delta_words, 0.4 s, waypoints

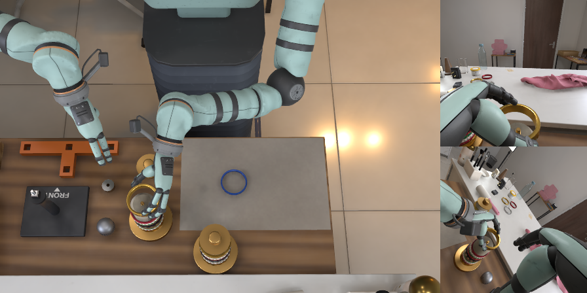R -245 971 401, 0 100 0, 35 0 -94, 81, tips 13 -10 103, 18 89 104, 3 90 105. L -172 1090 310, -64 67 -38, -43 10 90, 63, tips 13 -3 105, 18 -74 106, 3 -82 105. Base. Camera 1283, 0 93 37, 100 0 0

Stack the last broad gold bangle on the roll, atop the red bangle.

R right 1 tipaway 0t500500500i500500500m500500500 L left 3 down 1 near 3 cw 1 close 15t500489500i499502500m500509500 B500500500
